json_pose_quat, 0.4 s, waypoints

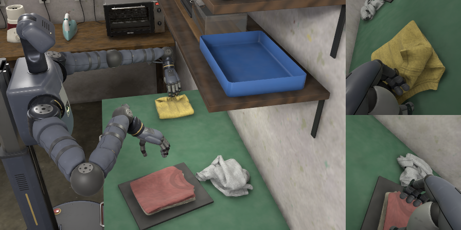R 438 -229 943, 0 -1 -100, 100 1 0, 52, tips 15 13 125, 21 81 125, 4 81 125, -13 81 121, -28 83 110. L 627 381 829, 0 0 -100, -6 100 0, 20, tips 15 -29 124, 21 -64 125, 4 -64 125, -12 -66 121, -28 -67 110. Base. Camera 297 -1311 1856, 16 81 -56, 98 -21 -2
{"right": {"position": [0.438, -0.229, 0.943], "rotation": [0.002, 0.705, 0.709, -0.001], "gripper": 0.052, "thumb": [0.015, 0.013, 0.125], "index": [0.021, 0.081, 0.125], "middle": [0.004, 0.081, 0.125], "ring": [-0.013, 0.081, 0.121], "little": [-0.028, 0.083, 0.110]}, "left": {"position": [0.627, 0.381, 0.829], "rotation": [0.001, -0.032, 0.999, -0.001], "gripper": 0.020, "thumb": [0.015, -0.029, 0.124], "index": [0.021, -0.064, 0.125], "middle": [0.004, -0.064, 0.125], "ring": [-0.012, -0.066, 0.121], "little": [-0.028, -0.067, 0.110]}, "base": [0.000, 0.000, 0.000]}

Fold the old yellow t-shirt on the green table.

{"right": {"gripper": 0.053, "thumb": [0.015, 0.014, 0.125], "index": [0.021, 0.080, 0.125]}, "left": {"position": [0.627, 0.382, 0.858], "rotation": [0.002, -0.043, 0.999, 0.000], "thumb": [0.014, -0.028, 0.124], "index": [0.021, -0.065, 0.125], "middle": [0.004, -0.065, 0.125], "ring": [-0.012, -0.067, 0.121]}}
